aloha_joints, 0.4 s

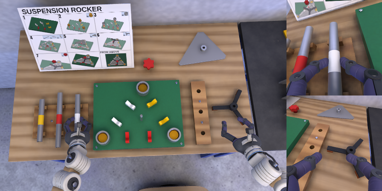R joints 19 24 -32 117 -16 -69 138, 503 -176 123, 79 15 -59, 19 -98 0, 45, tips 0 -31 146, 0 30 146. L joints 21 44 -31 87 -11 -44 135, 560 432 35, 77 16 -62, 0 -97 -26, 16, tips 0 17 146, 0 -16 146. Torso joints 572. Base. Camera 321 171 1159, 28 -1 -96, -5 -100 0
[0.373, 0.764, -0.542, 1.517, -0.200, -0.762, 2.361, 0.12, 0.000, 0.017, 0.146, 0.000, -0.016, 0.146, 0.324, 0.424, -0.551, 2.041, -0.282, -1.197, 2.402, 0.35, 0.000, -0.031, 0.146, 0.000, 0.030, 0.146, 0.572, 0.000, 0.000, 0.000]

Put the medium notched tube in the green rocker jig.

[0.377, 0.783, -0.488, 1.585, -0.288, -0.817, 2.404, 0.01, 0.000, 0.003, 0.140, 0.000, 0.002, 0.138, 0.323, 0.425, -0.551, 2.042, -0.281, -1.197, 2.402, 0.36, 0.000, -0.031, 0.146, 0.000, 0.030, 0.146, 0.572, 0.000, 0.000, 0.000]
